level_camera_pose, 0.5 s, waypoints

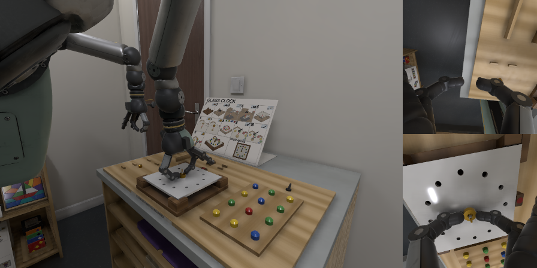R -57 250 535, 11 99 9, 76 -15 64, 17, tips 0 -18 129, 23 103 129, 0 17 130, -23 102 129. L -272 177 827, 0 100 -1, 75 -1 -66, 18, tips 0 19 129, 23 -103 129, 0 -17 130, -23 -102 129. Base. Camera 303, 0 22 98, 100 0 0
R486562384511599509576485564017t500500500i500500500m500500500r500500500 L432544457500600499575499434018t500500500i500500500m500500500r500500500 B500500500

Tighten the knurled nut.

R486562384514599504595486527000t500509495i500493506m500484491r500493506 Lm500501500r500499499
